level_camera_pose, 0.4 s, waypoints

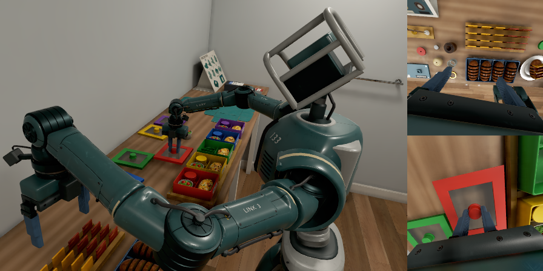R -86 669 1273, -1 100 -1, 96 0 -27, 26. L -248 435 484, 0 100 0, 44 0 90, 102. Base. Camera 714, 3 42 91, 100 -8 0
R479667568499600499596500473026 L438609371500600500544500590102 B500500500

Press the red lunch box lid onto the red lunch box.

R482654563499600500591500458010
